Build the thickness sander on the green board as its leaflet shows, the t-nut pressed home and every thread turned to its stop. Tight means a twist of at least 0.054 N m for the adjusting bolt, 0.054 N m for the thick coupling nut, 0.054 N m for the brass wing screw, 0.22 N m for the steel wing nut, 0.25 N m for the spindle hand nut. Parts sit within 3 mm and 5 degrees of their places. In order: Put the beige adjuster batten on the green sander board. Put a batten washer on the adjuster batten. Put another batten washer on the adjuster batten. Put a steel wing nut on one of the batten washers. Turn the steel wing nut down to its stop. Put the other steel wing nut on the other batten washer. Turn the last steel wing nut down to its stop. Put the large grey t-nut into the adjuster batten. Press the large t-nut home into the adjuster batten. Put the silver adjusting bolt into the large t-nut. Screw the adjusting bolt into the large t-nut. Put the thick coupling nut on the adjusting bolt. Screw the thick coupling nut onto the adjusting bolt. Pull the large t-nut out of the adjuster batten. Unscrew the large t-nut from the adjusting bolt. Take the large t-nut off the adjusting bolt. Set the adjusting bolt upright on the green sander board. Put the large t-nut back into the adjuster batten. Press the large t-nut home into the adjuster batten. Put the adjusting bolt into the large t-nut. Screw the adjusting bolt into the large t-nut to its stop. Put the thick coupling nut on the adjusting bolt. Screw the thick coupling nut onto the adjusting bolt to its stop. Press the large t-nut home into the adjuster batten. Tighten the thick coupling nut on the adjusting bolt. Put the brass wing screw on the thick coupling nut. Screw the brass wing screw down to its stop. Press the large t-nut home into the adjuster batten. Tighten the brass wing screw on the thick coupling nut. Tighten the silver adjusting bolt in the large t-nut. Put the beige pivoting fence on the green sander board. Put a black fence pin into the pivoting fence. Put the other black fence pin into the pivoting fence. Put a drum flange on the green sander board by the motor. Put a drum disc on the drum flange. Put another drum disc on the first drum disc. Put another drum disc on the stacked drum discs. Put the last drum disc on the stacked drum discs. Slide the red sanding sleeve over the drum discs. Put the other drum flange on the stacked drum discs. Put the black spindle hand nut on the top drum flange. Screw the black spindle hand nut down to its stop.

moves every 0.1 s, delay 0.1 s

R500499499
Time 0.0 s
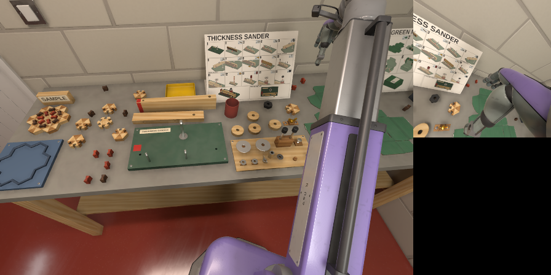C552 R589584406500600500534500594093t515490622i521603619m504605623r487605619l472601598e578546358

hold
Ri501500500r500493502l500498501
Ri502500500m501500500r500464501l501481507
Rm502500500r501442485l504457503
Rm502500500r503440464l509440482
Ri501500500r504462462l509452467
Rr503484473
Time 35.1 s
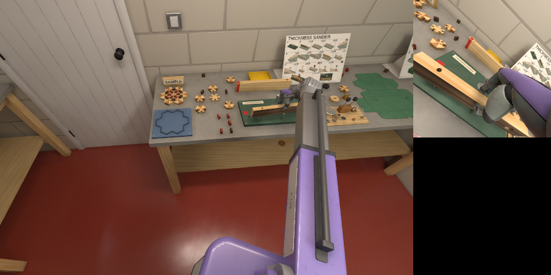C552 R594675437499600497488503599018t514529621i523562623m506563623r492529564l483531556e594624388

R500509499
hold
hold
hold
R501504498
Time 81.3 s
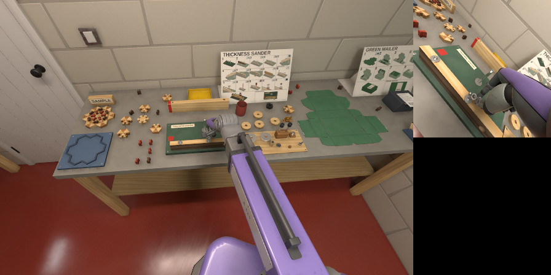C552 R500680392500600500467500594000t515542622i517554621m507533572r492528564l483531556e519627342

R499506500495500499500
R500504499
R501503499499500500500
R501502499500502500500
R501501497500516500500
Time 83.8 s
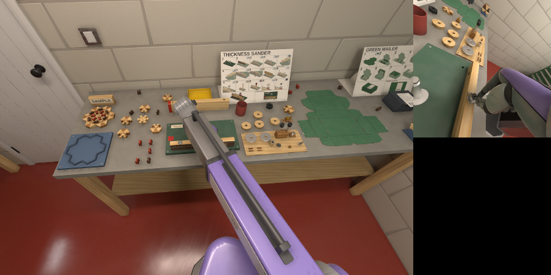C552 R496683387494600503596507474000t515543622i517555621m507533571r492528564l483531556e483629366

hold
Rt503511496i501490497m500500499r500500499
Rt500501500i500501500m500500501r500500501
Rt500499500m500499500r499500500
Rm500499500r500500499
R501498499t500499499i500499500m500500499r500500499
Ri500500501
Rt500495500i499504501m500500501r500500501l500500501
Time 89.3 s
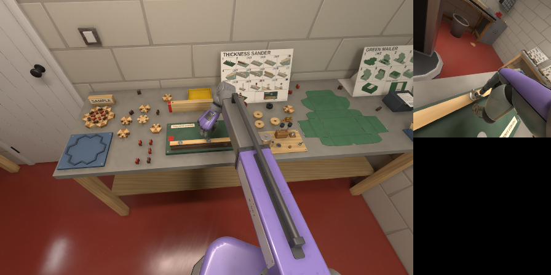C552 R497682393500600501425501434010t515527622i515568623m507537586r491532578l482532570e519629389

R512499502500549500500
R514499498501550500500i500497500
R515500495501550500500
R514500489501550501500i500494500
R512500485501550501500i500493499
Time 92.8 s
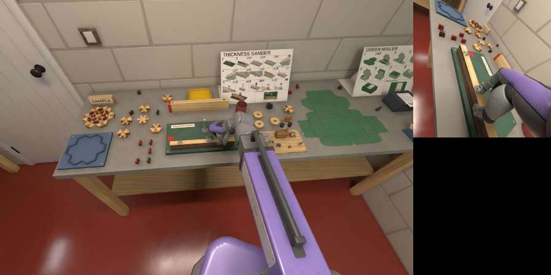C552 R505681386500600500422500563010t515527622i515567623m507537586r491532578l482532570e531629345

R490493510500438500500i500498500
R484497511499437500500i499503501
R482499511499438500500i499504501
R485505510499438500500
R490510509499443500500
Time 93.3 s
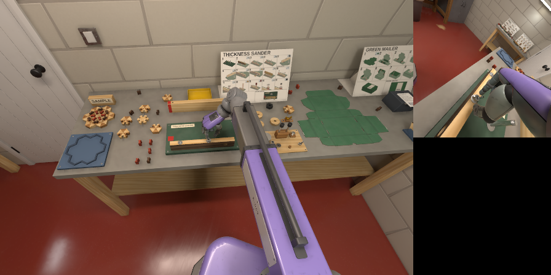C552 R499679391500600501407501463009t515527622i515567623m507537586r491532578l482532570e528627376

R497509508499476500500i500501500
R504504507499517500500
R510500503500543500500
R513499501500549500500
R514500497500550500500
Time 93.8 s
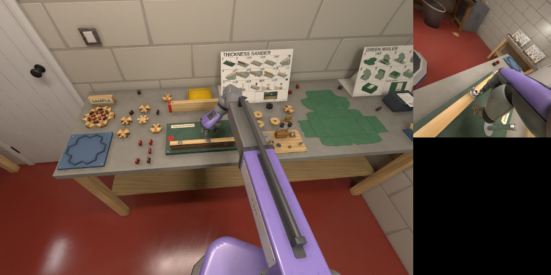C552 R499682394500600500407500464011t515527622i515571623m507537586r491532578l482532570e525630385

R515500493501550500500i500496500
R514500487501550500500
R511499483501550500500i500495499
R506499480501550500500i500494499
R501498479501545500500i501493499
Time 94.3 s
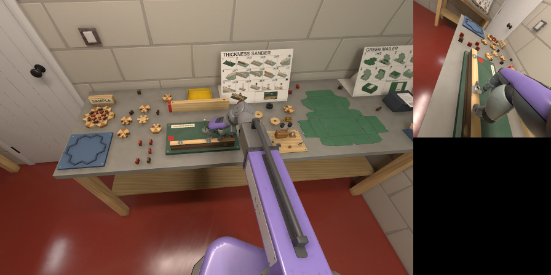C552 R505683390500600499412500547012t515527622i514572623m507537586r491532578l482532570e534630358

R501494487501511500500i501492499
R502489498501471499500
R498489508500445500500i501494500
R490493511500438500500i500499500
R483497511500437500500i499503501
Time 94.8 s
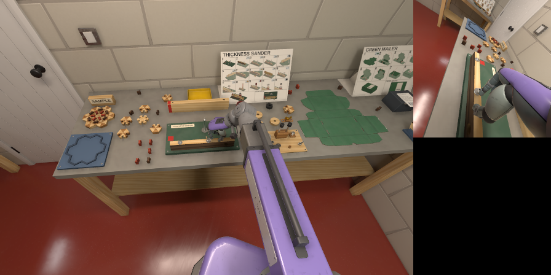C552 R504679388500600500404500526008t515527622i516564622m507537586r491532578l482532570e533627355

R481499510499438500500i499504500
R485504510499438500500
R491510509499443500500i500502500
R498509508499477500500
R503505507499517500500
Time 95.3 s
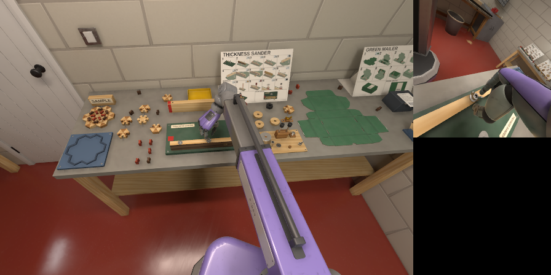C552 R497682393500600501426500432010t515527622i515568623m507537586r491532578l482532570e521629387

R509501503499543500500
R513499501500549500500i500499500
R515499497500550500500
R515500493501550500500i500496500
R513500487501550500500
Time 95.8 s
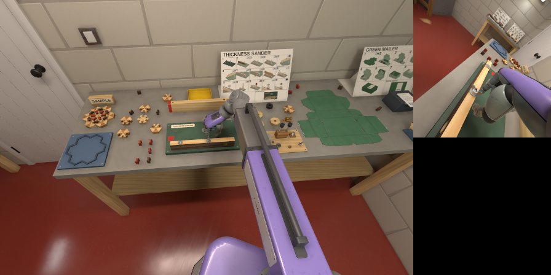C552 R502683394500600499400500497012t515527622i515571623m507537586r491532578l482532570e531630377

R511499483501550500500i500495499
R506499480501550500500i500494499
R501499478501547500500i501493499
R498499484501532500500i501492499
R499499492501514500500
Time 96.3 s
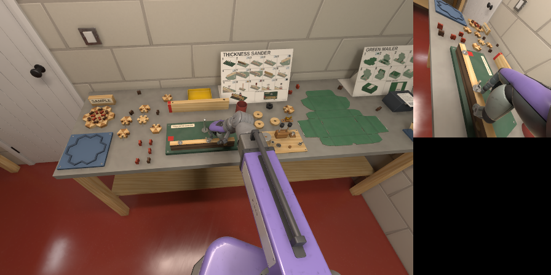C552 R505683386499600500430500572011t515527622i515570623m507537586r491532578l482532570e531630346

R500499498
R500499498
hold
R501497500500490499500
R503492503500467499500i500498500
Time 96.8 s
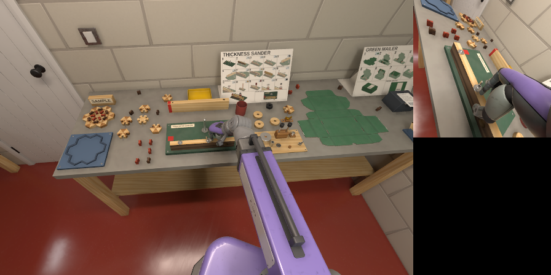C552 R504683385500600500434500575009t515527622i515566622m507537586r491532578l482532570e529629342

R501489507500448500500
R494490510500439501500i500501500
R487495511499438501500i499503501
R483498511499438500500
R484501511499438500500i500502500
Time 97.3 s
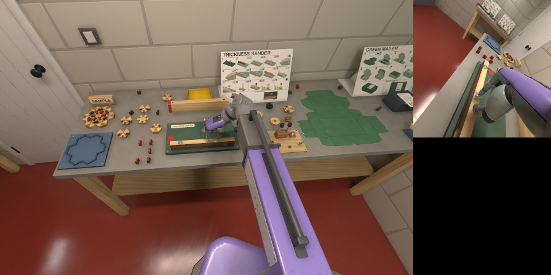C552 R501679389500600501400500494009t515527622i515566623m507537586r491532578l482532570e532627366

R487507510499438500500i500501500
R494510509499458500500
R501507507499497500500
R508502505499532500500
R512499502500548500500
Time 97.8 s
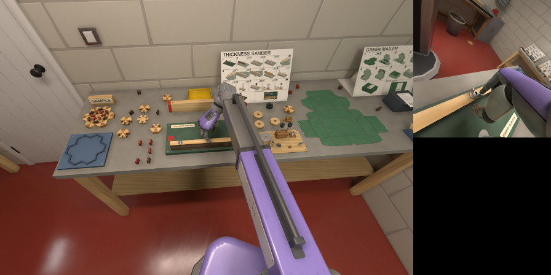C552 R498683394500600500419500441010t515527622i515568623m507537586r491532578l482532570e520630389

R514499500500550500500
R515499495501550500500i500497500
R514500491501550500500
R513499485501551500500i500495500
R509499481501550500500
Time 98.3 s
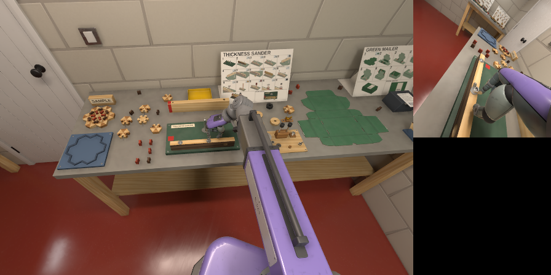C552 R503683392500600499403500523012t515527622i515571623m507537586r491532578l482532570e533630368

R503499478501550500500i500494499
R500496483i501494499
R501491493501490500500i501493499
R501489504500456500500
R495490510500440500500
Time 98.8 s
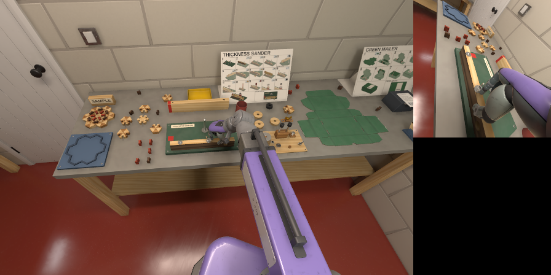C552 R505681386501600500417500555009t515527622i515566622m507537586r491532578l482532570e531629347

R487494511500437501500i500501500
R482498511500438501500i499503501
R483501510499438500500
R487507510499438499500
R494510509499458500500i500501500
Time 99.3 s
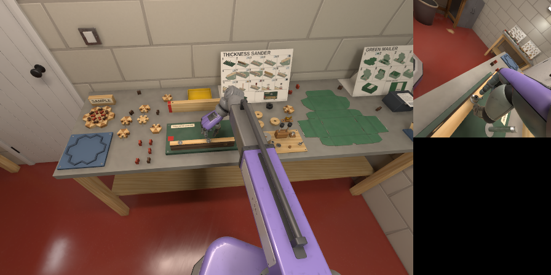C552 R498680391500600501412501453010t515527622i515568623m507537586r491532578l482532570e526627379

R501507508499498500500
R508502505499532500500
R512499502500547500500
R514499499500550500500i500498500
R515500495501550500500i500497500
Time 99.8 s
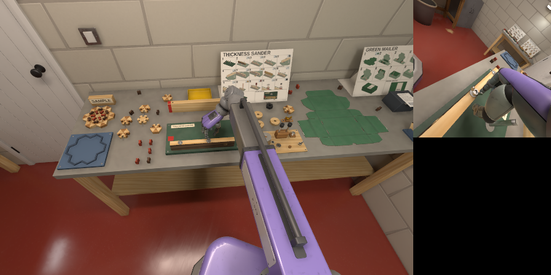C552 R500683395500600500404500471011t515527622i515571623m507537586r491532578l482532570e527630383

R514500490501551500500i500496500
R512499485501550500500i500495500
R509499482501550500500
R503499479501551500500i501494499
R500496483i501493499
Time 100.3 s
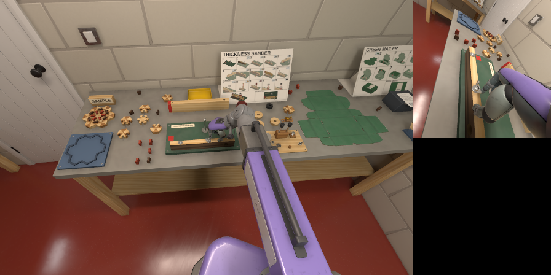C552 R505683389500600499416501554012t515527622i515571623m507537586r491532578l482532570e533630355

R501491492501490500500
R501488503501456500500i501494499
R494490509500440501500
R487495511500438501500i500502501
R482498512499437500500i499504501
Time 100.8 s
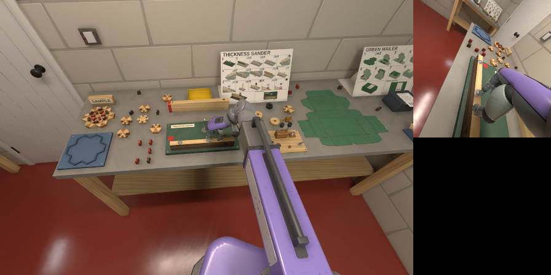C552 R503680388500600501401500515008t515527622i516564622m507537586r491532578l482532570e533627358

R483501511499438500500
R487507510499438500500
R494510508499458500500
R501507507499498500500
R507502505499532500500
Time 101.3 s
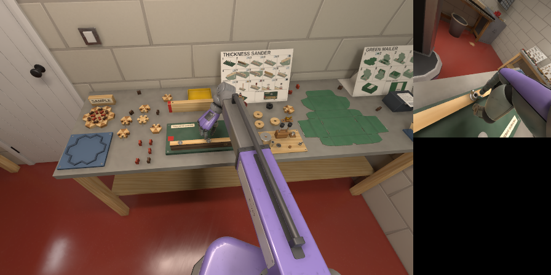C552 R497683393500600501426500433010t515527622i515568623m507537586r491532578l482532570e520630389

R512499502500547500500
R514499499500550500500
R515500496501550500500
R514500491501550500500
R513499485501550500500i501496500
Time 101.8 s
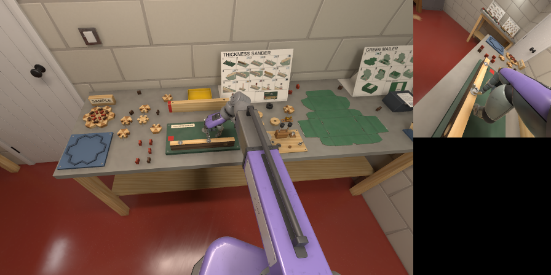C552 R502683394500600500400500505011t515527622i515571623m507537586r491532578l482532570e532630374

R509499481501551500500i501495500
R503499479501550500500i501494499
R499498481501541500500
R498498488502523500500i501493499
R500498495501508500500
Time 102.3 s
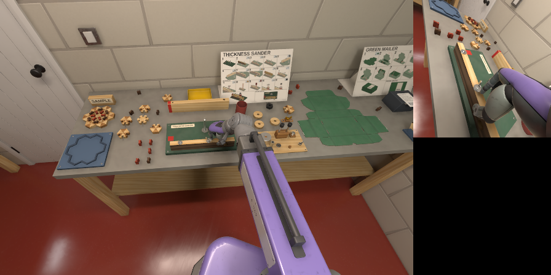C552 R504683386500600499433500574011t515527622i515569623m507537586r491532578l482532570e530630345

R500499498i501495500
hold
R500499499501497500500
R502495502500479500500
R503490505500456500500i500498500
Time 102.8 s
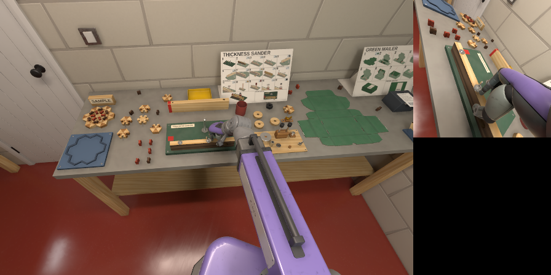C552 R504683385500600500432500574009t515527622i515566623m507537586r491532578l482532570e529630342

R498489509500442500500i501500500
R490492511500438501500i500502500
R484496511499438500500i499504500
R482498511499438500500i499503500
R486504510499439500500
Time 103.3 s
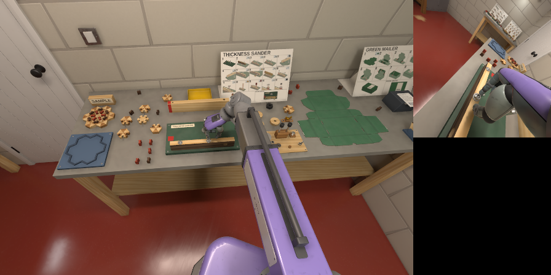C552 R500680390501600501401501483009t515527622i515566623m507537586r491532578l482532570e531627369

R491509509499443500500
R498509508499477500500
R504504507499517500500
R510500504499543500500
R512499502500547500500
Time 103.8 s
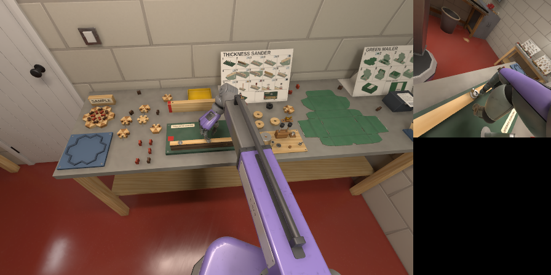C552 R498683394500600500414500448011t515527622i515570623m507537586r491532578l482532570e522630388

R509499501500533501500
R505499500
R502499500501504500500i500496500
Ri500495500
hold
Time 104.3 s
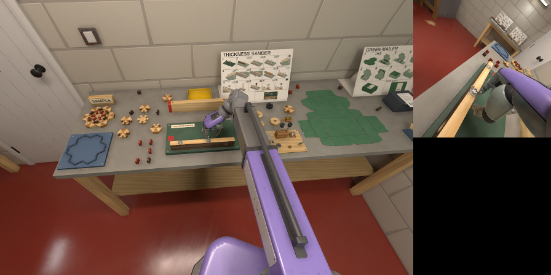C552 R501683395500600500401500484012t515527622i515571623m507537586r491532578l482532570e530630378

Ri501494499
R502500499500502500500i501494499
R507500496500517500500
R511499493500533500500
R510498493500529500500
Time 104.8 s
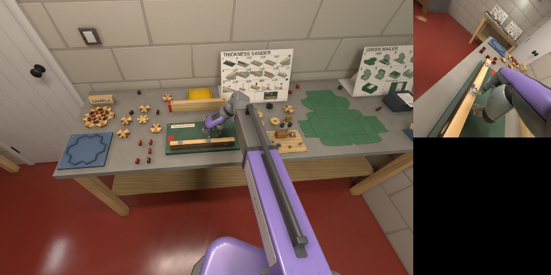C552 R502683394500600500400500499010t515527622i515568623m507537586r491532578l482532570e531630375

R506499496
hold
hold
hold
R504499492500519500500
R507499486500535500500i500495499
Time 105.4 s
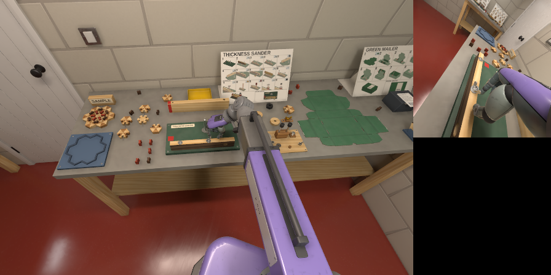C552 R504683393500600500402500518010t515527622i515568623m507537586r491532578l482532570e534630367

R506498486501529500500i501494499
R503498493501513500500i501493499
Ri501491499
Ri501490499
Ri501489498
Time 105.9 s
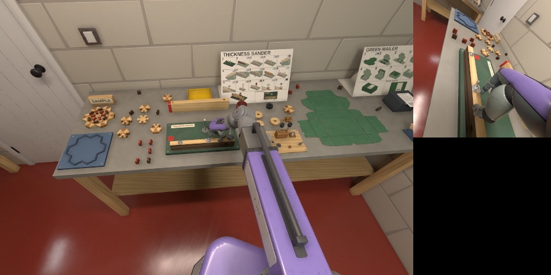C552 R505683390500600500413500550010t515527622i515568623m507537586r491532578l482532570e533630354

R501499495500507500500
R500499491500520500500i501490498
R499499490500523500500
R498499492500514500500i501494499
Ri500499500
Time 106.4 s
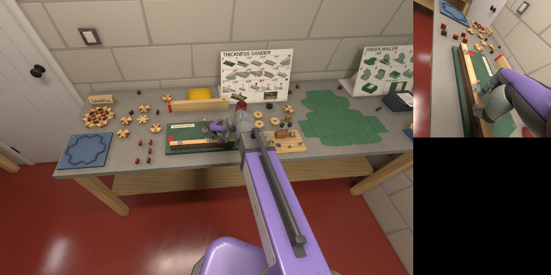C552 R505683388500600500425500566006t515527622i516560621m507537586r491532578l482532570e531630347

Ri500501500
Ri500502500
R499499497500502500500i500503500
R497499494500515500500i500504501
R495499490500527501500
